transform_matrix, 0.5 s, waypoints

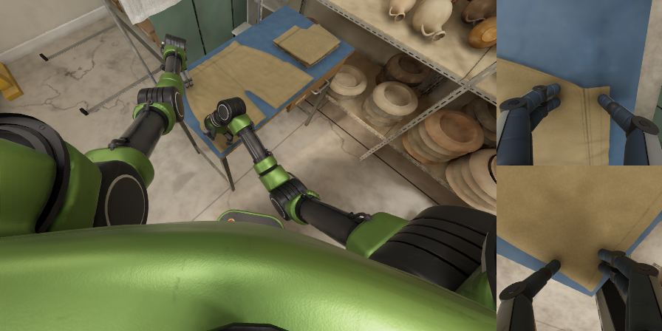R 464 197 819, 0 0 -100, -2 -100 0, 55, tips 0 -37 146, 12 35 147, -12 35 147. L 769 444 819, 0 0 -100, 75 66 0, 54, tips 0 36 146, 12 -35 147, -12 -35 147. Base. Camera 89 11 1550, 35 6 -94, 16 -99 0
right matrix: 1.000 -0.023 0.000 0.464 -0.023 -1.000 -0.002 0.197 0.000 0.002 -1.000 0.819; gripper: 0.055; thumb: 0.000 -0.037 0.146; index: 0.012 0.035 0.147; middle: -0.012 0.035 0.147
left matrix: -0.661 0.750 0.000 0.769 0.750 0.661 0.002 0.444 0.002 0.001 -1.000 0.819; gripper: 0.054; thumb: 0.000 0.036 0.146; index: 0.012 -0.035 0.147; middle: -0.012 -0.035 0.147
base: 0.000 0.000 0.000

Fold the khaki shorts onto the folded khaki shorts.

right matrix: 1.000 -0.018 0.002 0.464 -0.018 -1.000 0.001 0.197 0.002 -0.001 -1.000 0.815
left matrix: -0.667 0.745 0.001 0.769 0.745 0.667 -0.004 0.444 -0.004 -0.002 -1.000 0.815; gripper: 0.056
